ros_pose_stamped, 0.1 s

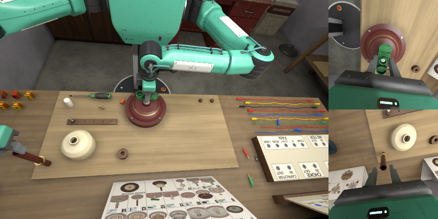R 713 -380 212, 1 0 -100, -1 100 0, 36. L 468 4 155, 1 0 -100, 100 1 1, 33. Base. Camera 848 -26 694, -49 16 -86, 6 99 15
right_pose: {position: {x: 0.7135, y: -0.3804, z: 0.2122}, orientation: {x: -0.003, y: 1.000, z: 0.001, w: 0.005}}
right_gripper: {position: 0.0363}
left_pose: {position: {x: 0.4681, y: 0.0039, z: 0.1546}, orientation: {x: 0.704, y: 0.710, z: 0.002, w: 0.005}}
left_gripper: {position: 0.0333}
base: {forward: 0.0000, left: 0.0000, turn_left: 0.000}

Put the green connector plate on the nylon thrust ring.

right_pose: {position: {x: 0.7130, y: -0.3801, z: 0.2019}, orientation: {x: -0.003, y: 1.000, z: 0.001, w: 0.005}}
left_pose: {position: {x: 0.4675, y: 0.0042, z: 0.1449}, orientation: {x: 0.704, y: 0.710, z: 0.003, w: 0.005}}
left_gripper: {position: 0.0254}
